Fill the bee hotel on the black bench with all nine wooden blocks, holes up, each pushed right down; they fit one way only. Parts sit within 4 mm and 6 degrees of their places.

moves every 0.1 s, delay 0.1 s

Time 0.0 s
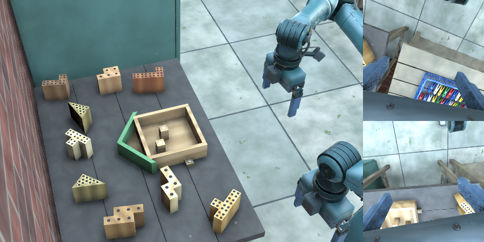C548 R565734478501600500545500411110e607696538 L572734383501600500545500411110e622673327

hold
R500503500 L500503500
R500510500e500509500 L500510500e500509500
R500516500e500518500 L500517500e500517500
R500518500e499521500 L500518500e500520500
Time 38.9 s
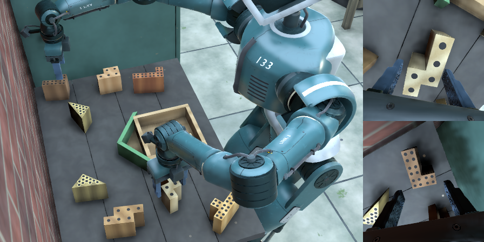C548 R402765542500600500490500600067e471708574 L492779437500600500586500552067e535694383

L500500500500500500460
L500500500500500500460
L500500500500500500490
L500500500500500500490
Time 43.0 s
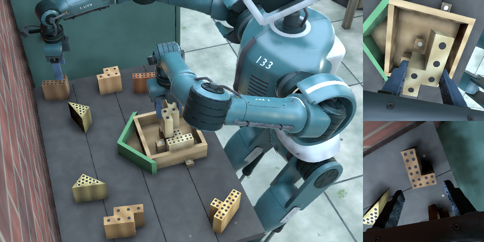C548 R402766542500600500490500600067e471708574 L490759489500600500595500531050e513682420

L500502500
L500501500
hold
hold
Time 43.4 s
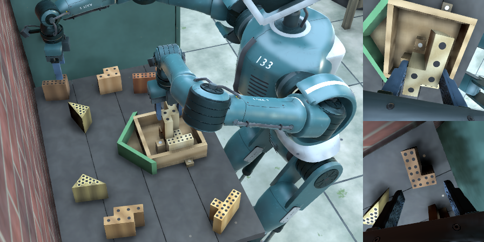C548 R402766542500600500490500600067e471708574 L490760489500600500595500531050e513683420

L502505500
L503511499499499500500
L502513499
L501512500
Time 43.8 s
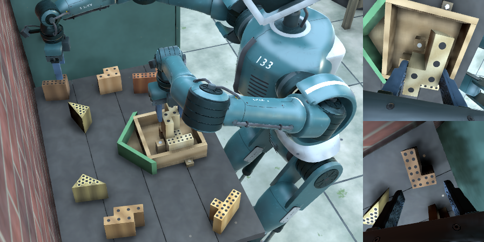C548 R402766542500600500490500600067e471708574 L491763489500600500595500532050e512683420

L500515500
L500517499
L500518499
L500517499
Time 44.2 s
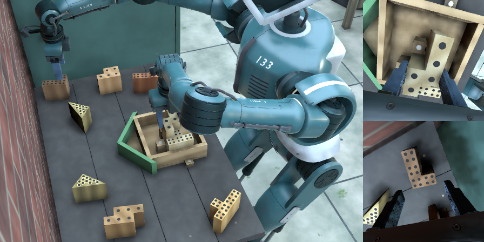C548 R402766542500600500490500600067e471708574 L491769488500600499595500532050e511687421

L500514499
L500510500
L500507500500499499500
L500505500
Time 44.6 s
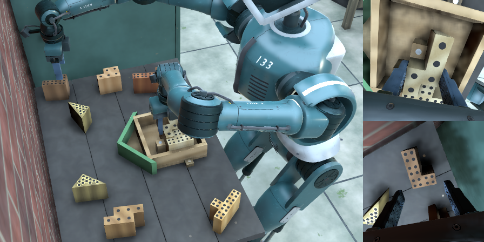C548 R402766542500600500490500600067e471708574 L491775488500600500595501532050e510690422

L500503500500500500500
hold
hold
L500503500500500500510
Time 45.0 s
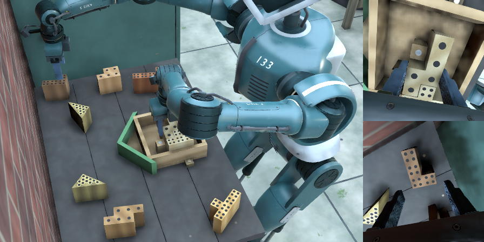C548 R403765542500600500490500600067e471708574 L491776488500600500594500533050e509691422

L500503500500500500507
hold
L500500500
hold
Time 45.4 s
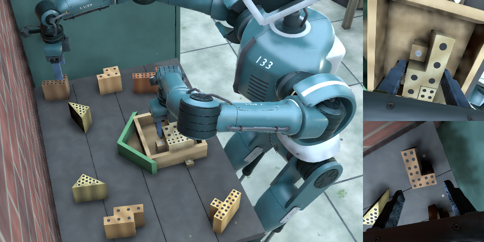C548 R402766542500600500490500600067e471708574 L491777488500600500594500533057e509691422

hold
hold
R500505500 L500492500
R500511500 L499483499
R500518500500499500500 L496475495500501500500
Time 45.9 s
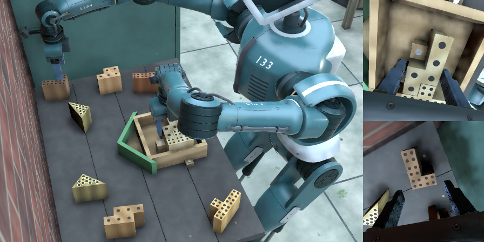C548 R403767542500600500490500600067e471708574 L491775488500600500594500533057e510690422

R499522500 L491472488
R499522500 L481480474500502500500e510491481
R500519500 L472491460500504500536
R500514500 L467498448500505500500
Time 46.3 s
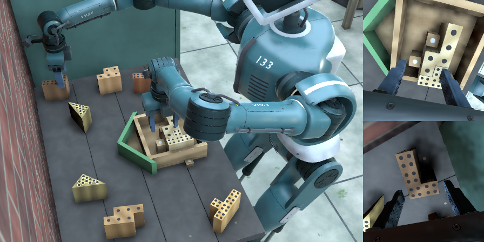C548 R402776543500600500489500599067e470712573 L485765480500600500595500530057e513686416

R500509500500500500460 L467501440499505500500
R500504500500500500460 L471501435499505500500
R500501500500500500460 L475500434500505500500
R500500500500500500460 L480500434500505500500
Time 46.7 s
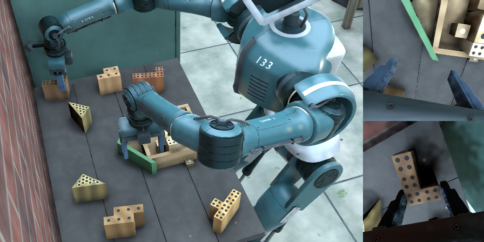C548 R402779543500600500489500599051e470714573 L472765454500600500597500523091e519689401

R500500499500500500490 L483500435499505501500e520506473
R500500499500500500490 L488500440499505501500e519502478
R500500500500500500490 L492500448499505500500
L495500463
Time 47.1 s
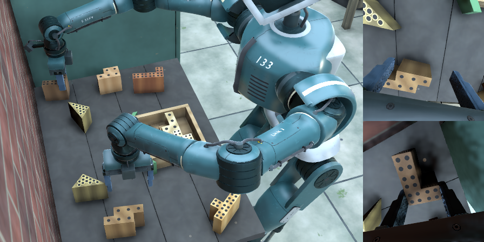C548 R402779542500600500489500599050e470714573 L466765427500600500599500516093e528692389

L497500477500502500500
L499500489
hold
hold
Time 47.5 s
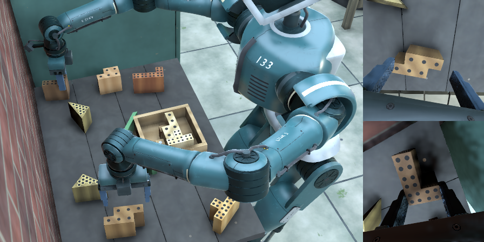C548 R402779542500600500489500599050e470714573 L465765418500600500599500513093e531694385

hold
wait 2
L499500501
hold
L500500501
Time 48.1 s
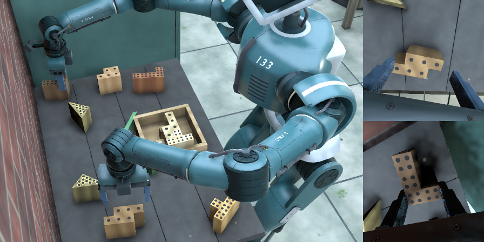C548 R402779542500600500489500599050e470714573 L465765418500600500599500513093e531694386

hold
hold
R500492500
R500481500
R500464500
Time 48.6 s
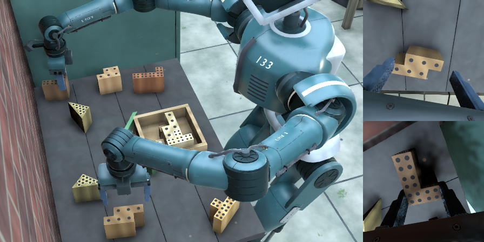C548 R402778543500600500489500599050e470714573 L465765418500600500599500513093e531694386

R500453499
R503454498500498500500
R507463495500494500500
R516478487500486500500
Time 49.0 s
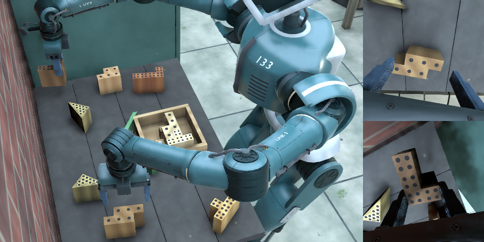C548 R403761542500600500488500599050e471706574 L465765418500600500599500513093e531694386

R526491478500477499500e507490513
R537498470500469499500e507494515
R545499465500464500500
R550500462500461500500
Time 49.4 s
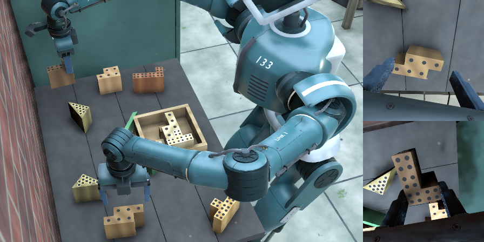C548 R413755534500600500458500591050e473702579 L465765418500600500599500513093e531694386

R552500461500460499500
R555500461500459499500
R558500461500460499500
R561500462500460499500
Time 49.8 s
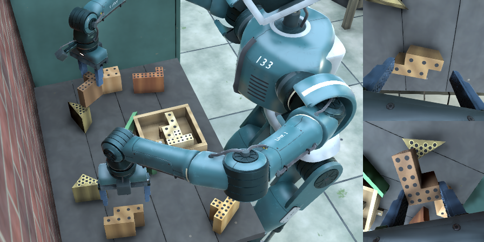C548 R436755518499600501414499552050e474702582 L465765418500600500599500513093e531694386

R563500463500460499500e495495487
R561500467499462499500
R557500472499466499500
R543501481500476499500
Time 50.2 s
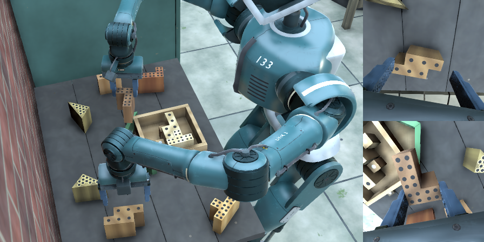C548 R462755503499600500400499496050e472701577 L465765418500600500599500513093e531694386

R527502489500485499500
R513501495500493499500
hold
hold
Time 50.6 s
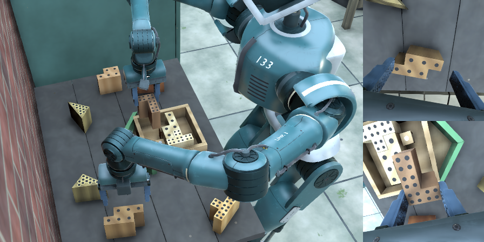C548 R475756498500600500404500471050e471701573 L465765418500600500599500513093e531694386

hold
R500502499499499500500
R501505498
R501506499
R501506499
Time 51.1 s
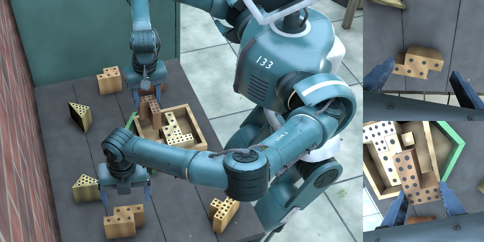C548 R475757498500600500405500470050e471701573 L465765418500600500599500513093e531694386

R500505499
R500504500
R500505500
R500505500
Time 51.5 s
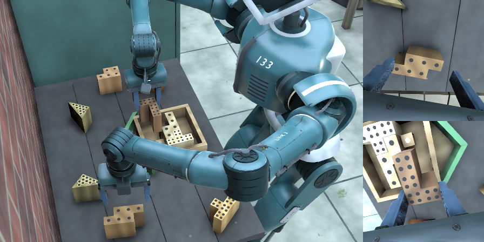C548 R476759497500600500405500470050e471702572 L465765418500600500599500513093e531694386

R500503500
hold
hold
R500506501
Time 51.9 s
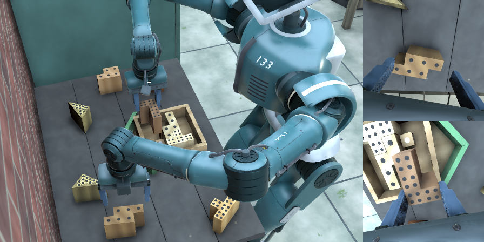C548 R476760497500600500405500470050e470703572 L465765418500600500599500513093e531694386

R501512501
R501513500
R500512500
R500515499
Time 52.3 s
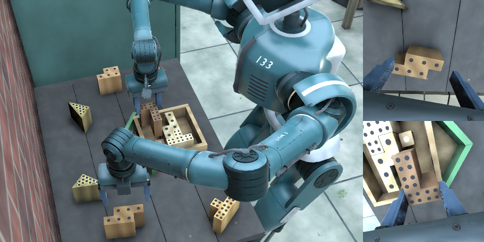C548 R476764497500600500405500470050e470705572 L465765418500600500599500513093e531694386

R501518498500499500500
R501518497500498500500
R501517498500498500500e499505497
R501514499
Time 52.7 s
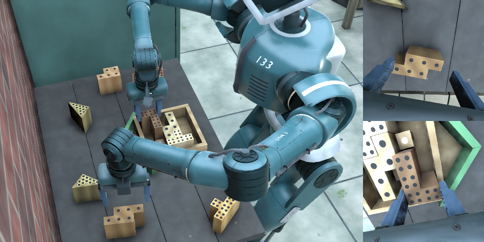C548 R476771497500600500405500469050e470709571 L465765418500600500599500513093e531694386

R501510500
R501507500
R500506500
hold
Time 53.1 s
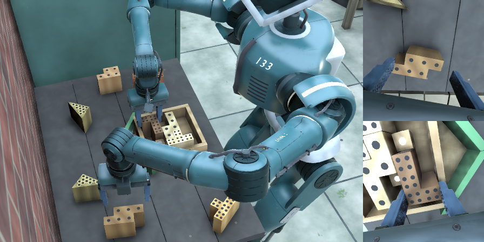C548 R476777497500600499405500468050e470710571 L465765418500600500599500513093e531694386

hold
R501503500
hold
R501503500500500500510
R501503500500500500506
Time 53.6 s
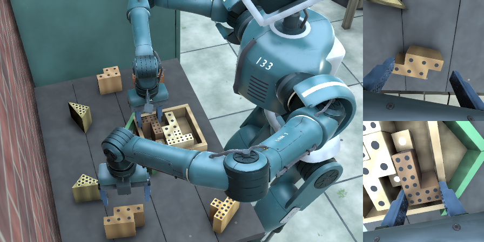C548 R476777496500600500405500468050e469710571 L465765418500600500599500513093e531694386

hold
hold
hold
hold
R499493500 L501505500500499500500
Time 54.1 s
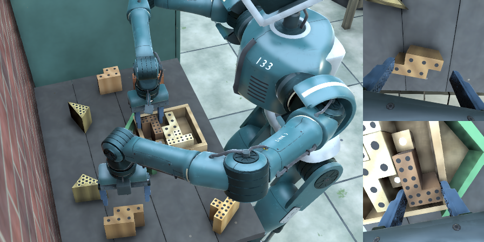C548 R476777496500600500405500468056e469711571 L465765418500600500599500513093e531694386

R499485500 L501511500
R495476501500499500500 L502518500500499500500
R489472502500498500500 L502521500
R474479504500496500500 L501521500
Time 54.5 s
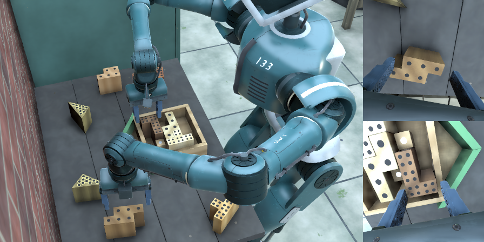C548 R476772497500600500405500467056e470708571 L466769418500600500599500514093e531696385

R460489507500493500503 L500519500
R447496511500491500500 L499514500
R440499514501490500500e500500501 L500509500500500500460
R439501516501490500500e499498497 L500504500500500500460
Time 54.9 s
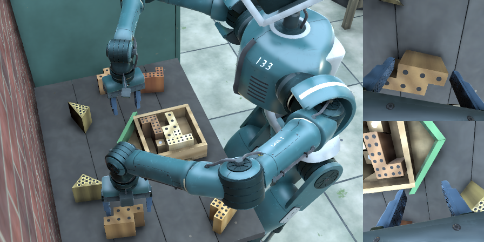C548 R456765500500600499410500457059e471706574 L466778418500600500599500515093e530700385

R440501516501489501500e498501494 L500502500500500500460
R445501515500490501500e497503491 L500501500500500500460
R453500513500491501500 L500499500500500500460
R467500509500494501500 L500499500500500500490
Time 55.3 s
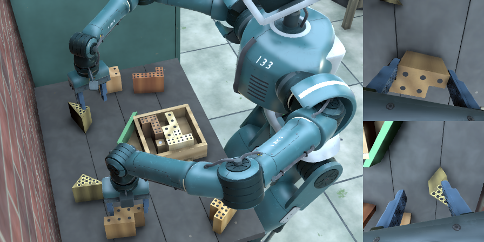C548 R432766506501600500417501444059e470707571 L466779418500600500599500515076e529700386

R480500505500496501500 L500499500500500501490
R490500502 L500500500500500501490
hold
hold
